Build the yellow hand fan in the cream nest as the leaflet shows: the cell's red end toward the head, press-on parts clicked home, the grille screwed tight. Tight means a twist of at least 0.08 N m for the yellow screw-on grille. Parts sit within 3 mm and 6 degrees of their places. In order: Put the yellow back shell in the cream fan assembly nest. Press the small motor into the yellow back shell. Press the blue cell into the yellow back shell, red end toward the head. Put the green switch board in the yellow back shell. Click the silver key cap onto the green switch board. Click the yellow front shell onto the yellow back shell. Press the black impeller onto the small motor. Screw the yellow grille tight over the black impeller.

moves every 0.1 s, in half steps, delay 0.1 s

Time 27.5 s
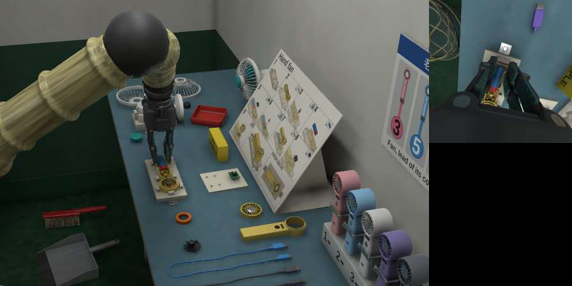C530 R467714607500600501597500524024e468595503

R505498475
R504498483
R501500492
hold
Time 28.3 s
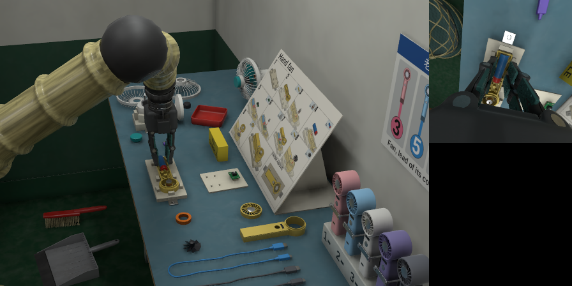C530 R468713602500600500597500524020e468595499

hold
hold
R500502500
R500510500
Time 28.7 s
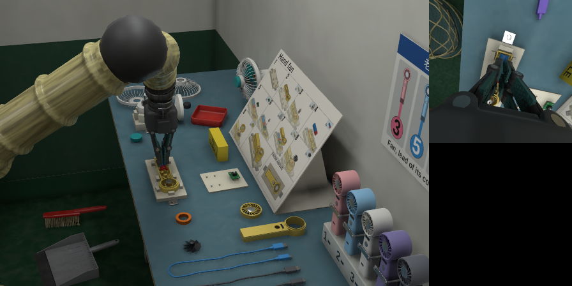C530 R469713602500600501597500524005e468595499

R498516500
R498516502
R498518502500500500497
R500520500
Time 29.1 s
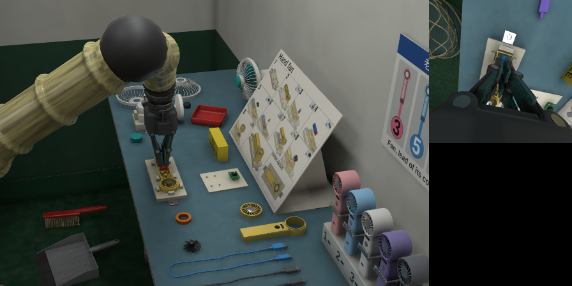C530 R468715602500600500597500524004e468596500

R500520502
R500512502
R500504502e504506497
R500502502e503506495
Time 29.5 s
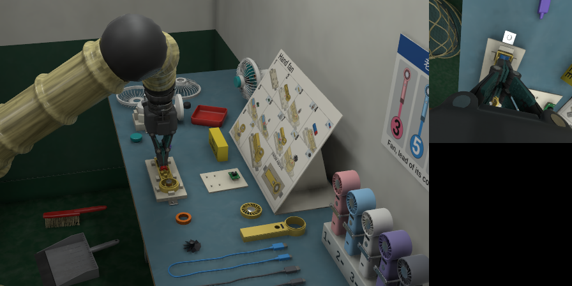C530 R468715602500600500597500524000e468595500

Re502504498
R500502498
hold
R500500500500500500518
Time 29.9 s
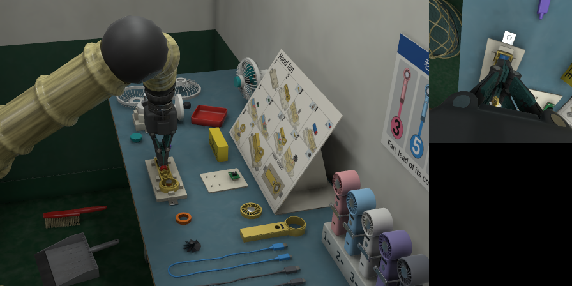C530 R468715602500600500597500524000e468596499

R500484500
R504464499
R518444497e490490471
R535434493e493496463
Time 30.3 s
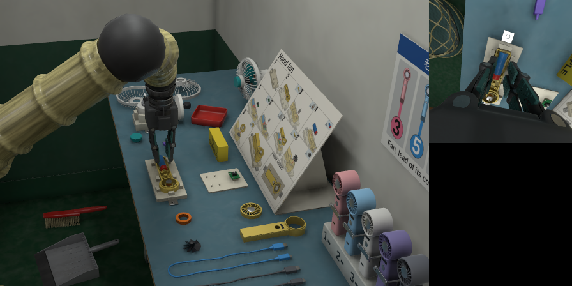C530 R469709602500600500597500524024e467595498

R559440488500498500500e499504462
R579454485e503510467
R591474483500498500500e509518477
R596494480498498498500e514524484
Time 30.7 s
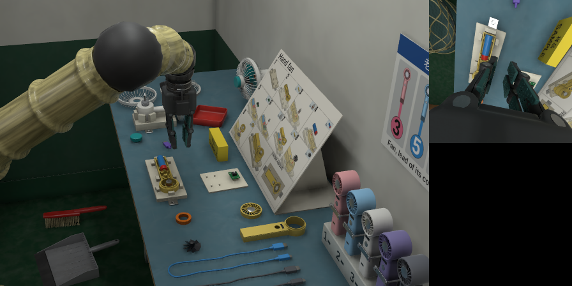C530 R483698599500600501597500525024e466595490

R596508480498496498500
R594516480
R592524479500498498500
R588526479e520534497
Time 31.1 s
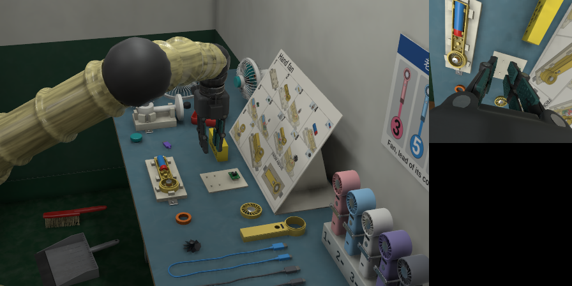C530 R506700594499600500596501528024e471603487

R574524481500498498500
R557520486
R535514491
R520508495
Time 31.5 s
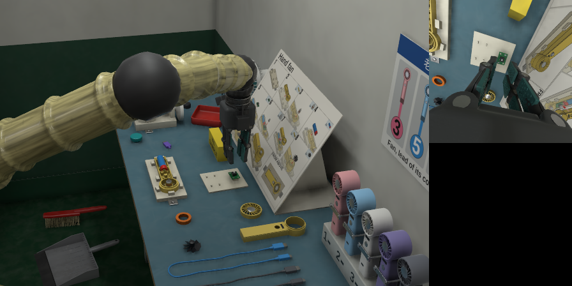C530 R519705591499600500596501528024e474608487

R510504497
hold
hold
hold
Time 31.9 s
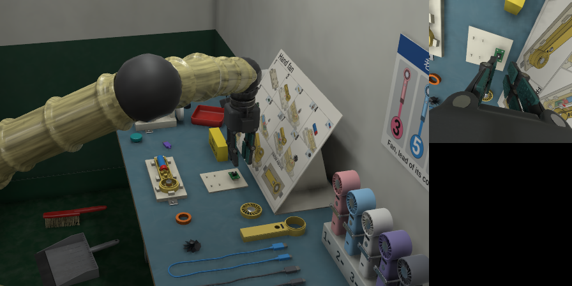C530 R521705590500600500596500528024e474608487

hold
R496516501
R492536499
R490548499e510518501
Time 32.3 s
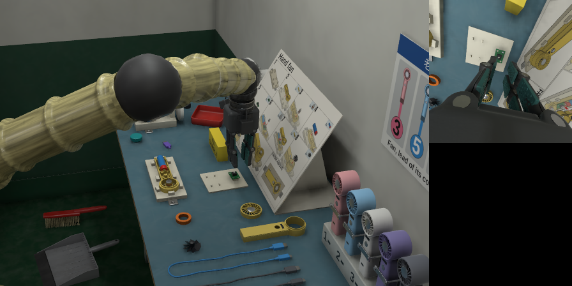C530 R520709590500600500596500528024e475609488

R490548499
R494536499
R496524499
R498510500
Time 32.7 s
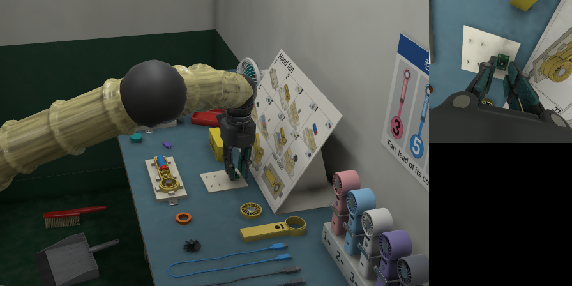C530 R519717590500600500596500528024e476612489

hold
hold
hold
R498498500500500500476
hold
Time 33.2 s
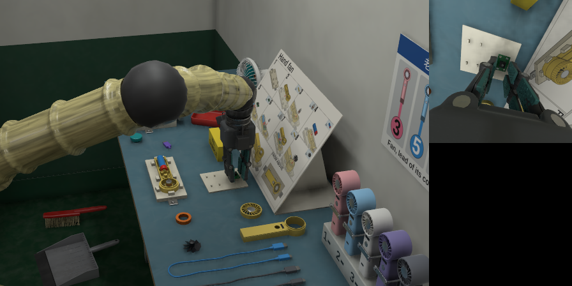C530 R519718590500600500596500528024e477612489

hold
hold
hold
hold
R498478500
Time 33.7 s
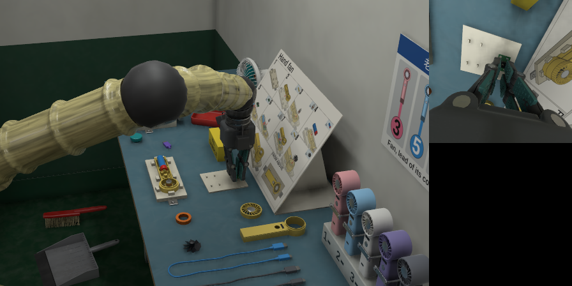C530 R519718590500600500596500528011e477612489

R494456501
R476438499e483476480
R453434497500502500500e478472473
R428442494e473466467
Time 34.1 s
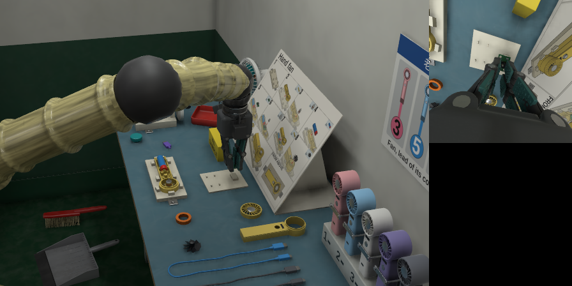C530 R514706589501600500596499528011e473607485

R410458493500502502500e473468469
R400482492e476474473
R398502490498504502500e481480479
R400522490e486486488
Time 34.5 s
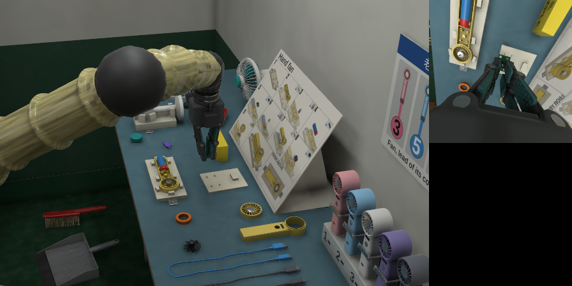C530 R493701588501600500597499526011e467601479

R404532493500502502500e491490495
R419536495500502502500e496494503
R437532497e499496508
R457524498e501498508
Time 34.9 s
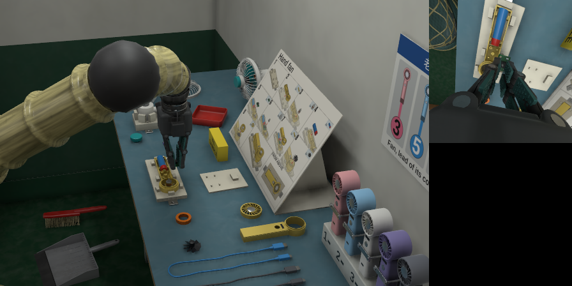C530 R477707586500600500597500525011e466599478

R476516499e501500504
R488508500e501500504
Re502502500
hold
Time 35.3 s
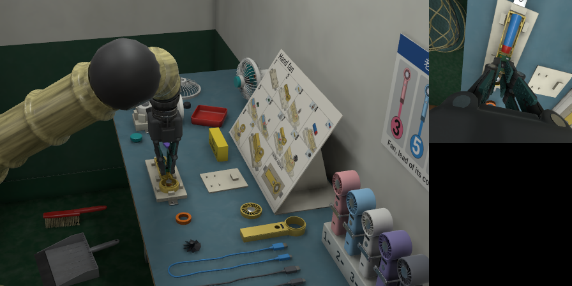C530 R472710586500600500597500525011e466599480

hold
R500512500
R500524500500502500500
R500526500
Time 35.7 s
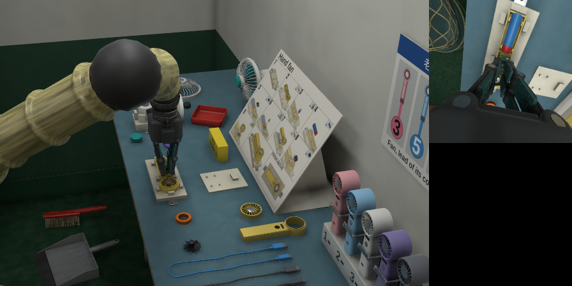C530 R472713586500600500597500524011e467599480

R500518502
hold
hold
R500504500500500500511
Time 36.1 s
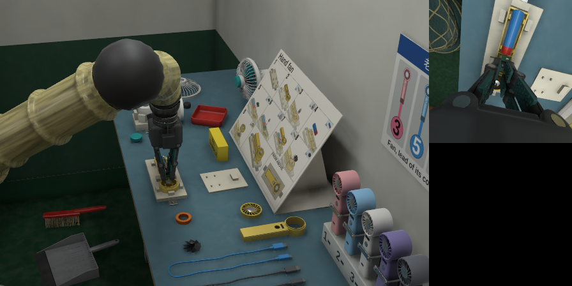C530 R473715586500600500597500524011e467600481

hold
R498504502
R498502502
R498498500
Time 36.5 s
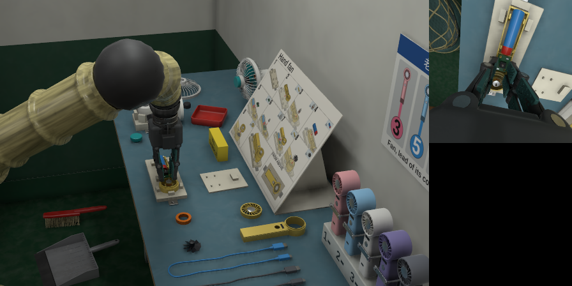C530 R473715586500600500597500524021e467600482

R500480500
R499456504500498500500e490492485
R494432517500496500500e485482492
R487420534500496500500e481472509
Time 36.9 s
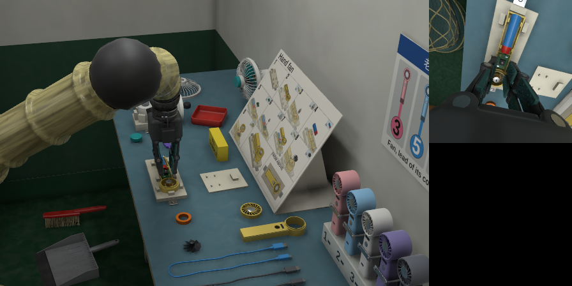C530 R472709587500600500597500525022e466599480

R476424558500494500500e483466539
R469438577500494500500e489464564
R466452588500494500500e491468580
R463462594500494500500e492472588
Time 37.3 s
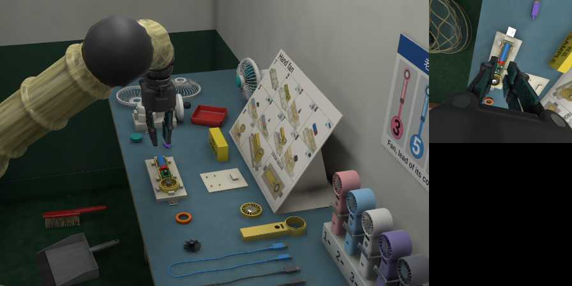C530 R467694600500600500596500529022e463592487

R461472596500494500500e493478594
R462478598500494500500e491482594
R460480599502494500500e491488594
R460482599502494500500
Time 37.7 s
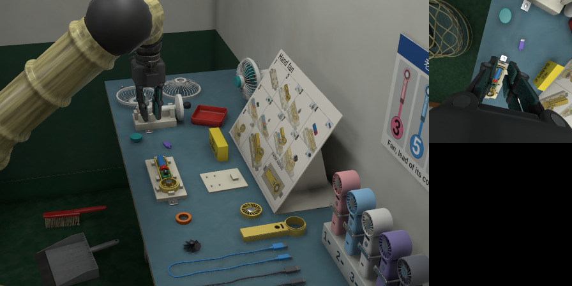C530 R458687623500600500594500534022e460586513

R460484601502492502500
R460488603500492502500
R462488602500494500500e483504593
R462490598502494500500e484508589
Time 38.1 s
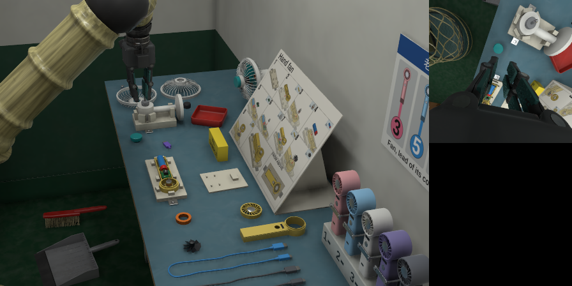C530 R450684643500600499592501538022e457584529

R462494598502494500500e482510589
R462496598502494500500e479512590
R462500600502494500500e475518591
R464504600502494500500e473522593
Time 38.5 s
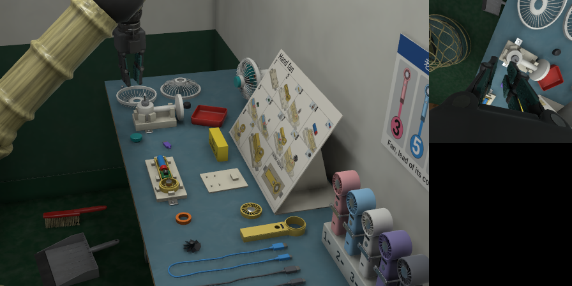C530 R441683667500600499590500543022e451587554

R464512600502494500500e473528593
R466520600502494500500e473534593
R470528599502494500500e473540593
R472532599502494500500e471544591
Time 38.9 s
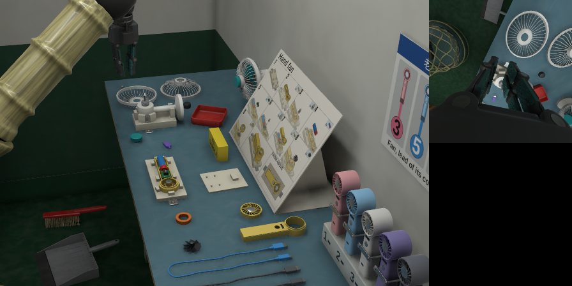C530 R434686686500600499589501546022e447593570

R473538597502494500500e470550589
R475542596502494498500e468558587
R477546594502494498500
R479548594502494500500
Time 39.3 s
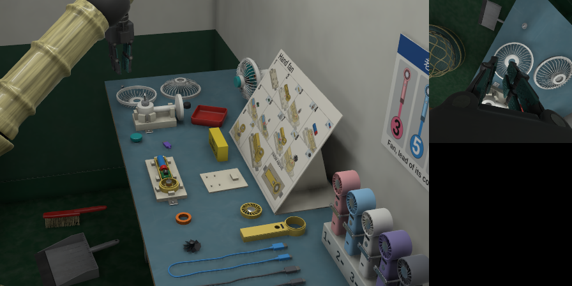C530 R428695709500600499586501551022e438607595

R481548592502494500500
R482548587502494498500
R485544577504494497500
R489536562e469560549
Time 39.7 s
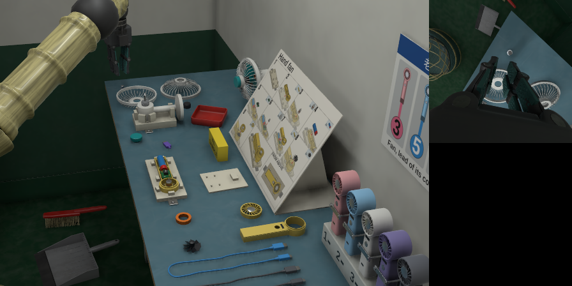C530 R424705728499600499584501555022e428623612

R493524539502498500500
R497514525
R502506512502498498500
R499502504
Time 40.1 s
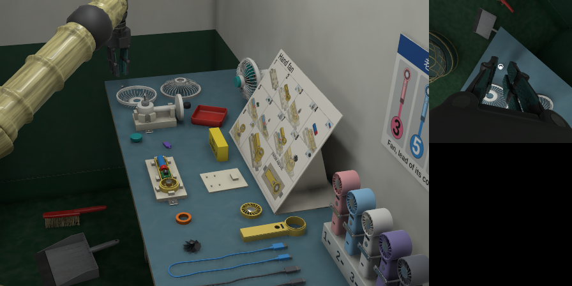C530 R423709735499600499583501556022e424630617

hold
R502498498
R502502498500500500503
R500518502500500500503
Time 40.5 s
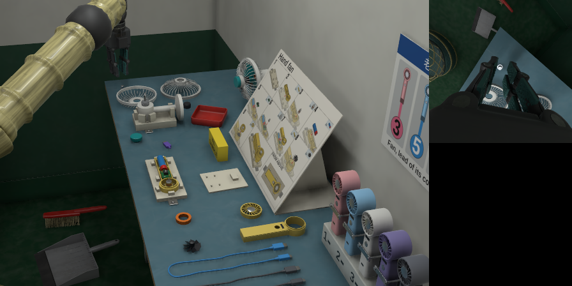C530 R423709735500600500583500556022e424630617

R499536506500500500503
R499548506
R501548504
R500538502
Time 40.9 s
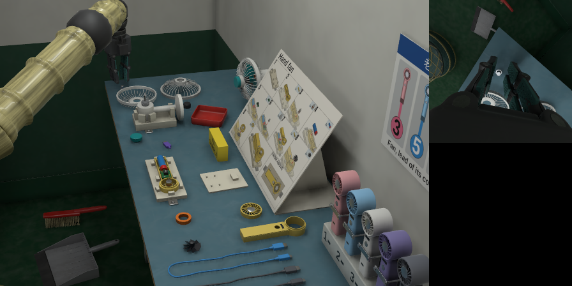C530 R422718736500600500583500556025e424635619

R500522502
R498510500
hold
hold
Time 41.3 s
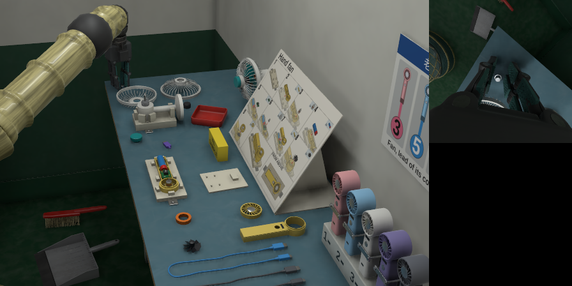C530 R422721736500600500583500556025e424636620

hold
R500500500500500500475
hold
hold
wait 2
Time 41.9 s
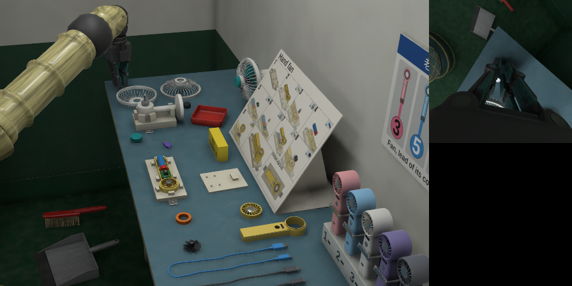C530 R422721736500600500583500556010e423636620

hold
hold
hold
R500476500
R502450498500502500500e504478487
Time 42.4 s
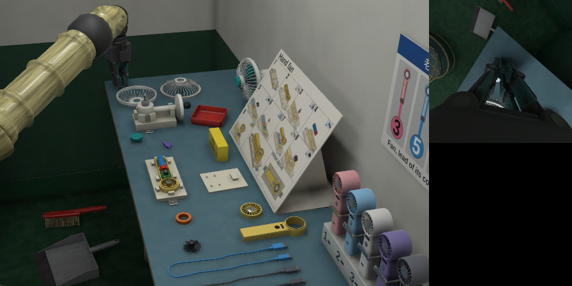C530 R422720736500600500583500556009e423635619

R502420486500504500500
R504408471500506500500
R507410447500506500500
R507424424500506500500
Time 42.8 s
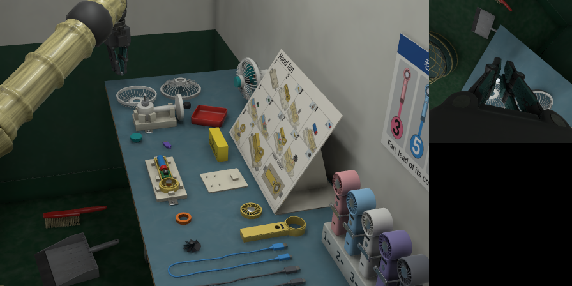C530 R423702730501600501585499553009e426622612

R509442406498506502500e551418418
R510458398498506502500e552426412
R513472393498508502500e548432410
R514478389498508502500e543436407
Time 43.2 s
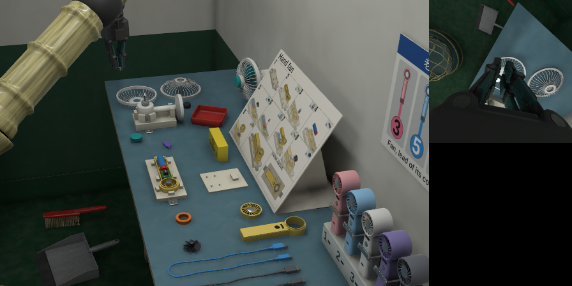C530 R425692709501600501587499549009e437604593

R514482387498506502500e541442407
R516486387496506501500e535448408
R518488388496508501500e531454409
R519490390498508500500e531460405
